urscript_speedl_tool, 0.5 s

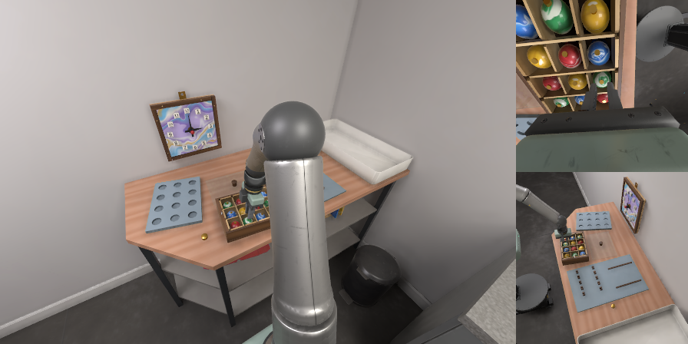R -34 615 517, -14 99 -7, 37 -2 -93, 19. Camera 704, 0 62 78, 100 0 0

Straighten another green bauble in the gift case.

speedl(in_tool([0.002, -0.002, 0.024, -0.02, -0.01, 0.00]), a=5)
rq_move(212)
